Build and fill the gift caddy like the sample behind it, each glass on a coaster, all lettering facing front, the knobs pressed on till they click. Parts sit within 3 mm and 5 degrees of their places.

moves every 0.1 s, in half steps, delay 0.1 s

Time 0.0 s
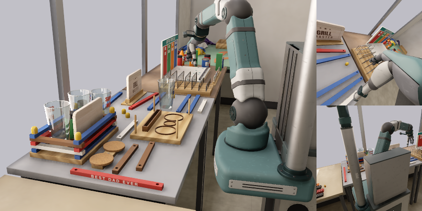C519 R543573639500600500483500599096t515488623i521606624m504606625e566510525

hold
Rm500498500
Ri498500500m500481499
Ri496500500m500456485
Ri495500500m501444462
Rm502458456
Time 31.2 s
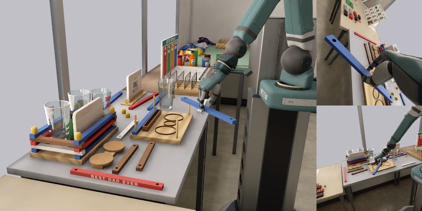C519 R544592518494599510414500450007t515532624i515562625m507545563e623472548

B545500500
B554500500
B559500500
B560500500
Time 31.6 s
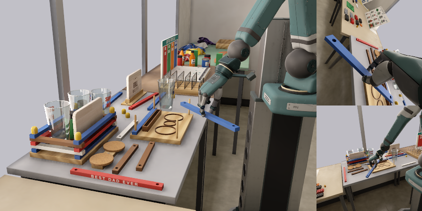C519 R542593497494599510414500450007t515532624i515562625m507545563e620472526

B559500500
B554500500
B545500500
B534500500
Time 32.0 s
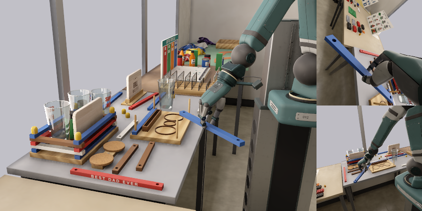C519 R539593472494599511414500450007t515532624i515562625m507545563e617472503

B522500500
hold
B501500494
B499500484
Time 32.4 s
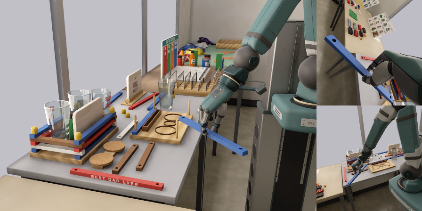C519 R538593464494599511414500450007t515532624i515562625m507545563e617472497

B499500471
R499500498 B500500461
B500500451
B500500443
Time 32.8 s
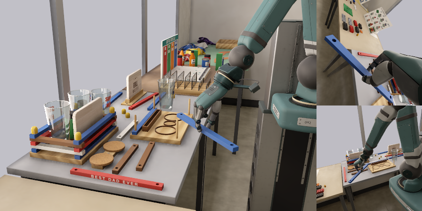C519 R533593474495599511409500458007t515532624i515562625m507545563e615472499

R500500500 B500500435
B500500430
B500500425
B500500423
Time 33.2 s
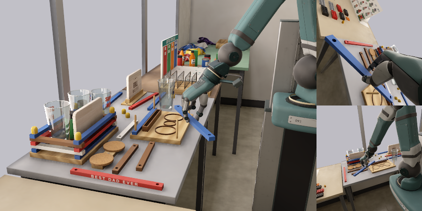C519 R526593495497599512403500477007t515532624i515562625m507545563e611472504

B500500422
B500500423
R499500503 B500500425
B500500428
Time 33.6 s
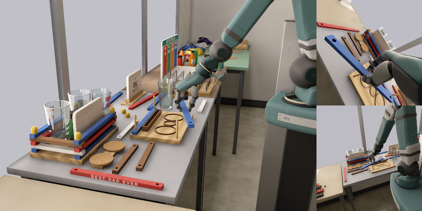C519 R524593524500599512400500504007t515532624i515562625m507545563e608472509

R500500500 B500500435
B500500442
B500500450
B500500460
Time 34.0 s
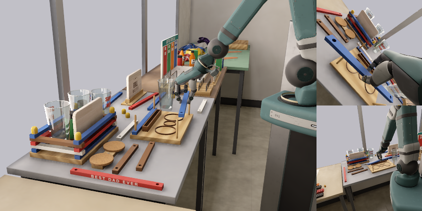C519 R527593544503599512402500522007t515532624i515562625m507545563e607472514

B500500470
B500500481
R499498498 B500500491
Rt501512497i502488496
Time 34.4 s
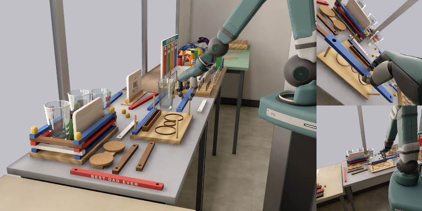C519 R529593550503599512404500528007t515532624i515562625m507545563e607472515

hold
hold
R496512497
R490522494500498500500
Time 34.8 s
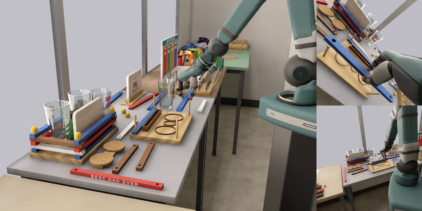C519 R529593550503599512404500528007t515532624i515562625m507545563e606473516

R488528495t501510497i502490497
R490530494
R495526496499500503500
R499522498i501490497
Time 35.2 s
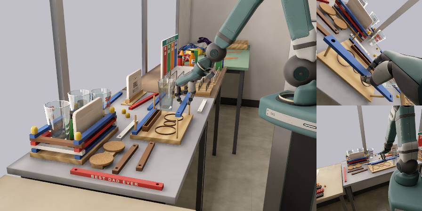C519 R527600549503599511404499527007t515532624i516562625m507545563e599474519

R500520500
R500516500
R500514500t501512497i502488497
Ri502488496
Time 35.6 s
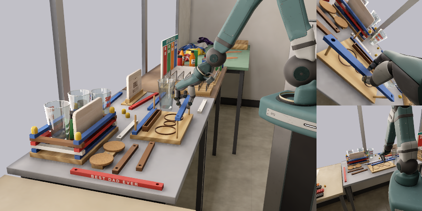C519 R526602549502599511404499527007t515532624i516561625m507545563e596475520

Rt502513496
Rt502512497
Rt501511497i501490497
R500504500t502512497i502489497
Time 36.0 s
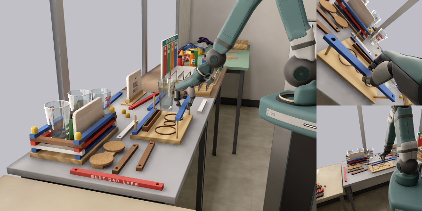C519 R526603549502599511404499527007t515532624i516561625m507545563e596475520

R498504501t502513496
hold
R496504500t501512497
Ri501490497
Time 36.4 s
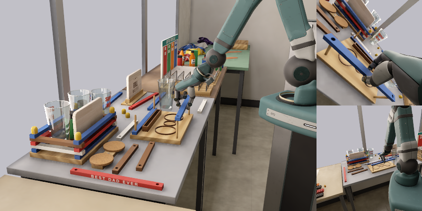C519 R526603549502599511404499527007t515531624i516561625m507545563e596475520

R496506500t502511497
R497510502i501491497
R500510500t501509498i501492498
R500508500t501508498i501493498
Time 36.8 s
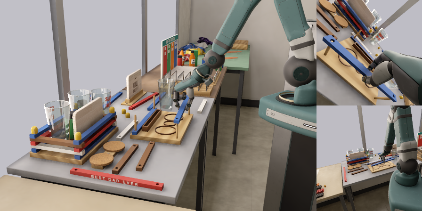C519 R526604549502599511404499527007t515532624i516562625m507545563e594476521

Rt501507498
Rt501506498i501494498
Ri500495498m500500501
R500496500
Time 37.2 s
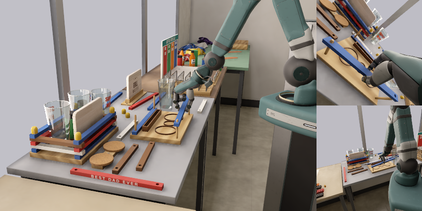C519 R526605549502599511404499527008t515531624i516562625m507545563e594476521

R502488499t501509498i501491498
R503478498t502513496i502487496
R503474498t502514496i502486496
R503472501m500500499
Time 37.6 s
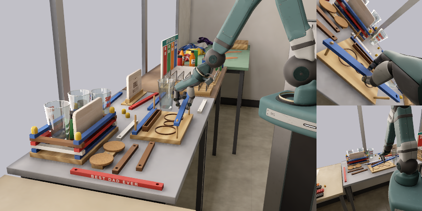C519 R526601549502599511404499527007t515532624i515562625m507545564e597475519

R502470499t501512497i502488496
R502472499t500511497i502488496
R502482499t500509498i502489497
R500488500t499507498i501491497
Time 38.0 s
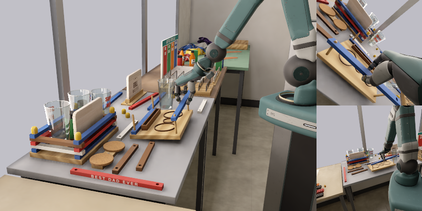C519 R527597549502599511404499527007t516532624i515562625m507545563e602473517

hold
Rt499505499i501493498
R499498503t499505499i501494498m499500501
R498490517499506503500i501493498
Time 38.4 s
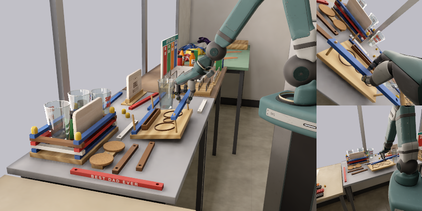C519 R526596550502599511404499528003t515534624i516559624m506545563e603473517

R496484539499514507500t500507498i501495499m500499502
R498492565500524512500t500497501i499504502m500499510
R499498585499530514500m500499510
R505500598500534516500
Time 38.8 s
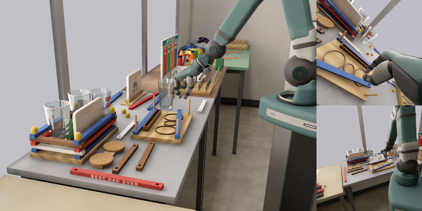C519 R525594564495599510411491545004t515533624i515561626m506544572e602474520

R511500602500534516500t500498500i500501500
R516500603500534516500m500500501
R514500579502524512500m500500501
hold
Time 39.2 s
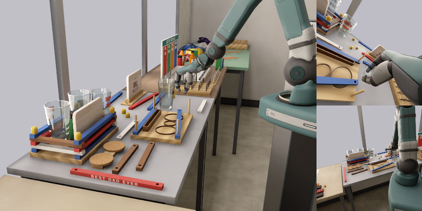C519 R527594581487599512423483561005t515532624i516561626m506544574e599476527

R505500509501502502500
hold
hold
R500500500t500499500i500502500
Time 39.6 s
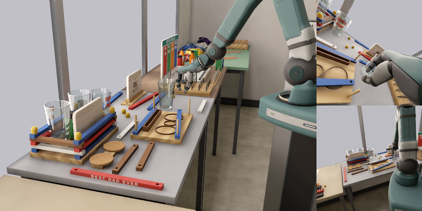C519 R528594582487598512424482562006t515532624i516561626m506544574e599476527

Rt500491502i500511502m499500510
Rt500479503i501524503m498508530
Rt500465500i503531501m498536546
Rt500465497i505527498m500558539
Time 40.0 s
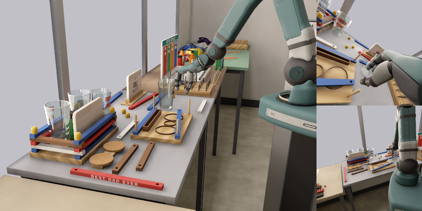C519 R527594582487598512424482562054t515507627i517589628m504562615e599476527

Ri506520496m501553520
Rt500487497i506513497m503531504
Rm502512500
hold
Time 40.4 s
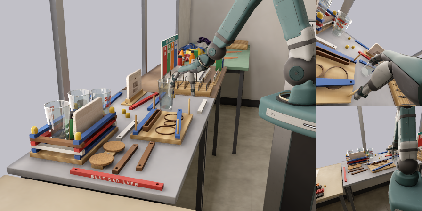C519 R527594582487598512424482562096t515488623i524606624m507605626e599476527

Rm500502500
R495504487499496498500
R488510466500488496500
R479516443501482493500
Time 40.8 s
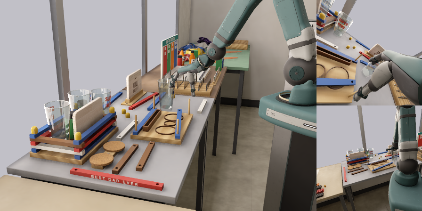C519 R526595577488599512420484558096t515488623i524606624m506606625e598476527

R476520424500476491500
R476522412500472488500
R478524407500470488500
R480526406501470490500
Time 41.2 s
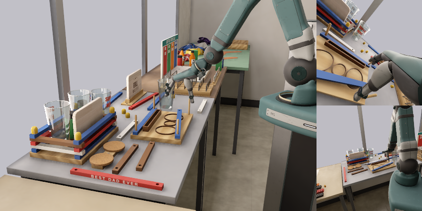C519 R522600562494599511410490542096t515488623i524606624m506606625e595476524

R483526404501468490500
R490526405501468490500
R496526406501470490500
R496528420501474490500t500517502i500488501m500488500
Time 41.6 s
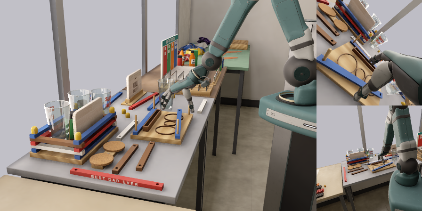C519 R520605542499599512402497520096t515488623i524606624m506606625e591477520

R499532441501480493500
R500526463501490497500t500515501i500488500m500489500
R499512482499496498500t500510500i500490500m500488500
Rt500510500i500489500m500488500
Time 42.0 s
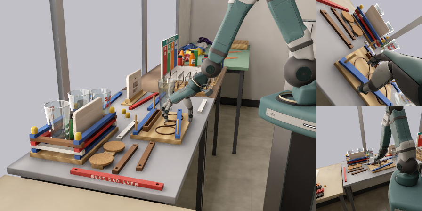C519 R520610534502599512400500510067t515507625i524588626m506589626e587479518

Rt500512500i500488500m500488500
Rt500510500i500489500m500488500
Rt500509500i500488500m500488500
Rt500498500i500499500m500499500
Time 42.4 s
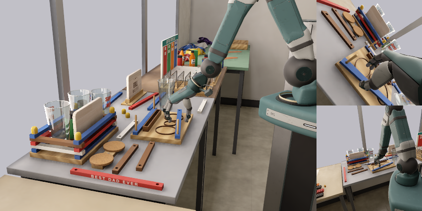C519 R520610534502599512401500510040t515519625i524574626m506575626e587479518

Rt500504499i500497499m500498499
Rt500500499i500498500m500498500
Rt500504500i500495500m500495500
Rt500504500i500496500m500495500
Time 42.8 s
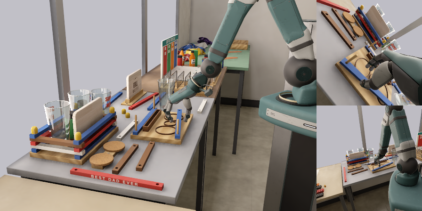C519 R520610534502599512401500510038t515520624i524572625m506573625e587479518

Ri500499500m500498500
Rt500501500i500499500m500499500
Rt500503500i500498500m500498500
Rt501508498i499495499m500495498
Rt500503500i500498500m500498500
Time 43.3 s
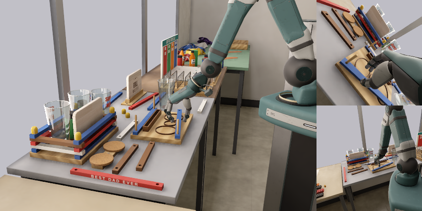C519 R520610534502599512401500510031t515524624i524569625m506570625e587479518

R500500500501500502500t500499500i500501500m500501500
hold
hold
hold
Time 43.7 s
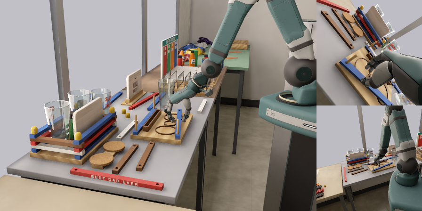C519 R520610534501599512400500510030t515525624i524569625m506570625e586479518

R500504500t500499500
R502518499
R502534499
R500538500
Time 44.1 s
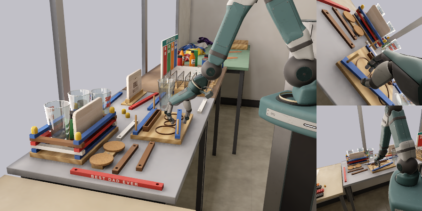C519 R520614534501599512400500510031t515524624i524569625m506570625e583481519

R500532500t500505500i500495500m500495500
R500518500t500503500i500499500m500499500
R500508500t501514497i499494499m500494498
Rt500504500i500495500m500496500
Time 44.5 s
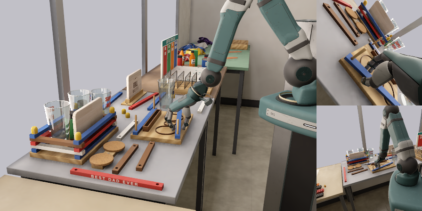C519 R520619534501599512400500510023t515529624i524566625m506567625e578483520

Ri500496501
Rt500501500i500499500m500500501
Rt502516495i499494498m500495498
Rt503528488i498488495m499489494
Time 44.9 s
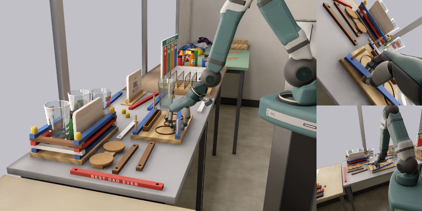C519 R520619534501599512401500510016t516533623i524564625m506564625e578483520

Rt504530486i498485494m499486493
R500498500t504530486i498483494m499484493
R500490500
R498482501i497483494
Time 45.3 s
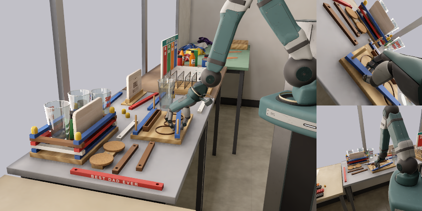C519 R520617534501599512400500510014t516535623i524563625m506564625e579483520

R498476501
R500472500
R500470500
R500472500t504529487i498484494m499485493
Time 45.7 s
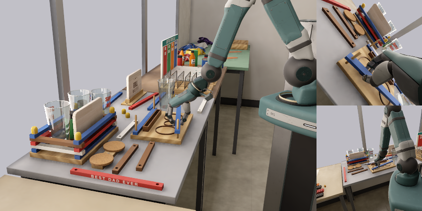C519 R520612534501599512400499510014t515534623i523563625m506563625e584480519

R500484500
hold
Rt504528488i498485495m500486494
hold
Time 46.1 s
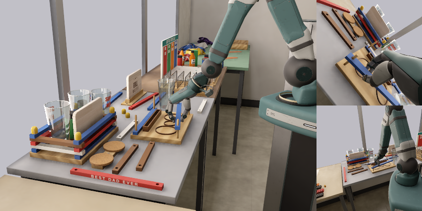C519 R520610534501599512400500510014t515534623i523563625m505563625e587479518

R499496503
R499480503t503527489
R501464502t503526489
R501454502i498486495m499487494
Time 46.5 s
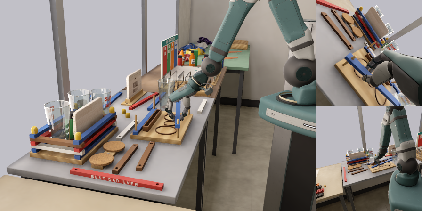C519 R520606534501599512400499510014t515534623i523563625m506563625e591477517

R500454500t503525489
R500456500
R500460500t503524490i498487495
R501476502t503525489i498486495
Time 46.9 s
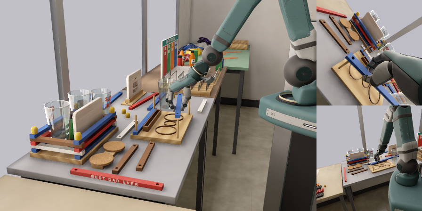C519 R520596534501599512401499510014t515534623i523563625m505563625e600474514

hold
R498500501t503526489m500487494
hold
R502500503
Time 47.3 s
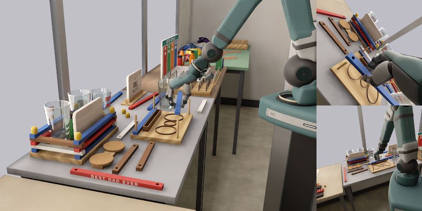C519 R520596534501599512401500510014t515534623i523563625m506563625e601474514

R507498526500506500500
R514498550500514500500
R524496571502520499500
R533496584502522499500
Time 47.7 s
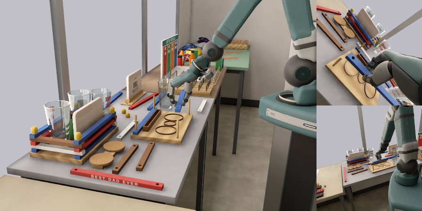C519 R524595545502599512402500521014t515534623i523563625m506563625e602473516

R541496589502524499500
R545496592502526499500
R551496591502526499500
R553494587502526499500
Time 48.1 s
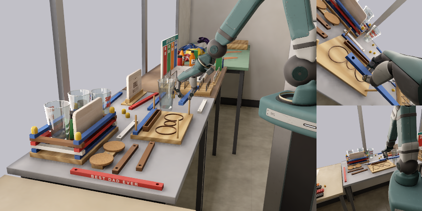C519 R533595563505599512408500539014t515534623i523563625m506563625e605473519

R558494584502524499500
R563496584503524498500
R567496579503524496500
R567496570501524497500
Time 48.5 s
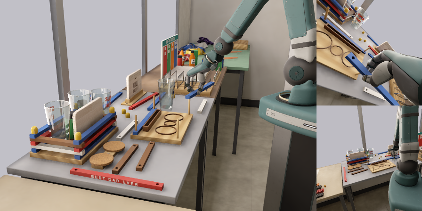C519 R546593579508599511417501555014t515534623i523563625m506563625e608473521

R556496556502520499500
R543498540502514499500
R527498524
hold
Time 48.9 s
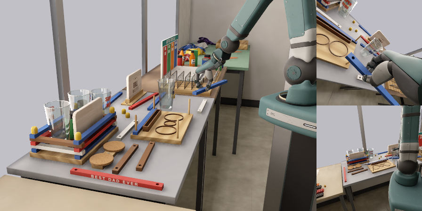C519 R553593586510599511422501562014t515534623i523563625m506563625e610473522

hold
hold
R501500502500500500500
hold
B501500503
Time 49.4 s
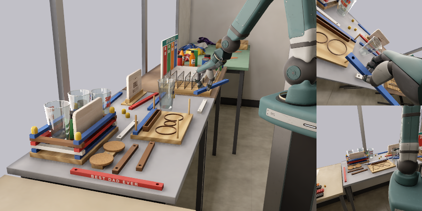C519 R554593586510599511422501562014t515534623i523563625m506563625e610473522

B502500512
B505500526
B508500540
R499500498 B510500551
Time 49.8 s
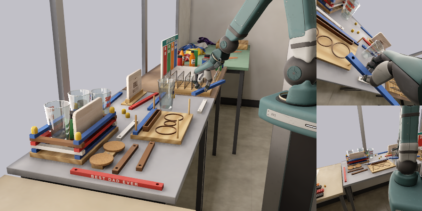C519 R546593577509599512417501555014t515534623i523563625m506563625e608473519

B512501560
B513501567
B514501572
B515501574
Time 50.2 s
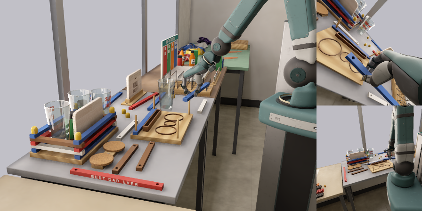C519 R533593557507599513408501539014t515534623i523563625m506563625e604473511

B515501574
B514501571
B513501565
B511501557
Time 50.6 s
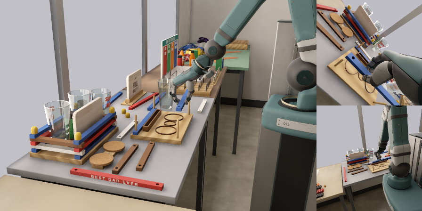C519 R521593528503599514401501516014t515534623i523563625m506563625e602473500

B509501548
B507500536
B505500522
B502500510
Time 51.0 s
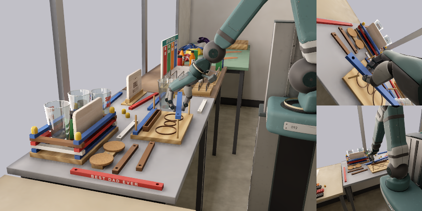C519 R519593516502599515400501507014t515534623i523563625m506563625e601473495

R501500502
hold
hold
hold
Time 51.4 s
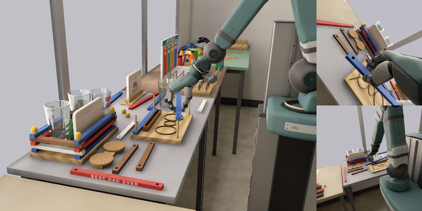C519 R519593515502599515400501507014t515534623i523563625m506563625e601473494

R504504523500506500500
R508508548500514500500
R512512567500520500500
R516514574500522500500
